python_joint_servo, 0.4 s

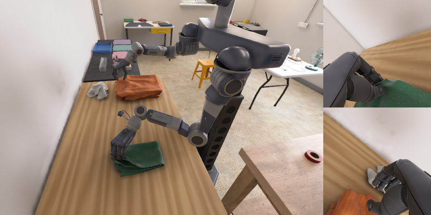R joints 82 65 -83 106 52 -63 22, 500 -354 983, 9 0 -100, 100 -1 9, 30, tips 15 25 124, 21 69 125, 4 69 125, -12 70 122, -27 71 109. L joints -6 15 -22 84 -56 -81 76, 544 205 871, 30 33 -89, -60 -66 -45, 1, tips 15 -37 126, 21 -53 126, 4 -53 127, -13 -48 122, -28 -49 110. Torso joints 616. Base. Camera 448 661 1507, -19 -76 -62, -98 22 4
right.servo_j([1.432, 1.134, -1.452, 1.842, 0.913, -1.099, 0.380])
right.gripper.move(0.030)
right.move_thumb(0.015, 0.025, 0.124)
right.move_index(0.021, 0.069, 0.125)
right.move_middle(0.004, 0.069, 0.125)
right.move_ring(-0.012, 0.070, 0.122)
right.move_little(-0.027, 0.071, 0.109)
left.servo_j([-0.099, 0.268, -0.384, 1.469, -0.973, -1.416, 1.326])
left.gripper.move(0.001)
left.move_thumb(0.015, -0.037, 0.126)
left.move_index(0.021, -0.053, 0.126)
left.move_middle(0.004, -0.053, 0.127)
left.move_ring(-0.013, -0.048, 0.122)
left.move_little(-0.028, -0.049, 0.110)
torso.move(0.616)
base.move(0.000, 0.000, 0.000)

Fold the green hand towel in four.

right.move_index(0.021, 0.070, 0.125)
right.move_ring(-0.013, 0.069, 0.121)
left.servo_j([-0.118, 0.235, -0.425, 1.382, -1.138, -1.394, 1.484])
left.gripper.move(0.000)
left.move_thumb(0.017, -0.060, 0.117)
left.move_index(0.020, -0.040, 0.121)
left.move_middle(0.005, -0.045, 0.123)
left.move_ring(-0.013, -0.047, 0.122)
left.move_little(-0.028, -0.049, 0.109)
